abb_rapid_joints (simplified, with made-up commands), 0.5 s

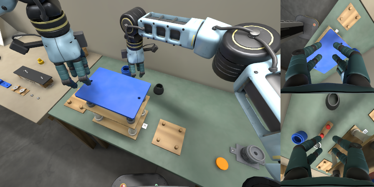R joints 99 3 -103 58 -76 84 41, 552 2 146, 0 0 -100, -98 -20 0, 26, tips 19 -22 131, 19 21 131, -19 21 131, -19 -21 131. L joints 109 48 -81 114 -68 105 85, 388 158 292, 0 0 -100, 97 26 0, 28, tips 19 22 131, 19 -22 131, -19 -22 131, -19 22 131. Torso joints 704. Base. Camera 128 -2 555, 60 -2 -80, -4 -100 0
T_ROB_R: MoveAbsJ [99.2,3.1,-103.0,57.5,-75.6,84.4,41.2], v10, fine, tool0;
T_ROB_R: g_MoveTo 26.2;
T_ROB_R: Set_thumb [18.6,-21.7,131.1];
T_ROB_R: Set_index [18.6,20.7,131.0];
T_ROB_R: Set_middle [-18.6,21.1,130.9];
T_ROB_R: Set_ring [-18.6,-21.4,130.9];
T_ROB_L: MoveAbsJ [108.8,48.1,-80.7,114.3,-68.2,105.5,85.1], v10, fine, tool0;
T_ROB_L: g_MoveTo 27.9;
T_ROB_L: Set_thumb [18.5,22.2,131.0];
T_ROB_L: Set_index [18.6,-21.9,131.1];
T_ROB_L: Set_middle [-18.6,-22.1,130.7];
T_ROB_L: Set_ring [-18.6,22.1,131.1];
Set_torso [703.7];
Set_base [0.0,0.0,0.0];

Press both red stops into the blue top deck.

T_ROB_R: MoveAbsJ [95.3,2.7,-106.2,55.8,-76.7,79.5,64.3], v80, fine, tool0;
T_ROB_R: g_MoveTo 27.5;
T_ROB_R: Set_thumb [18.6,-22.2,131.3];
T_ROB_R: Set_index [18.6,21.6,131.3];
T_ROB_R: Set_middle [-18.6,22.5,131.2];
T_ROB_R: Set_ring [-18.6,-22.4,131.2];
T_ROB_L: MoveAbsJ [104.1,45.5,-82.3,98.0,-77.6,105.9,45.8], v150, fine, tool0;
T_ROB_L: g_MoveTo 27.8;
T_ROB_L: Set_thumb [18.5,22.4,131.2];
T_ROB_L: Set_index [18.6,-21.6,131.3];
T_ROB_L: Set_middle [-18.6,-21.8,131.0];
T_ROB_L: Set_ring [-18.6,22.5,131.3];
Set_base [0.0,-0.2,0.0];
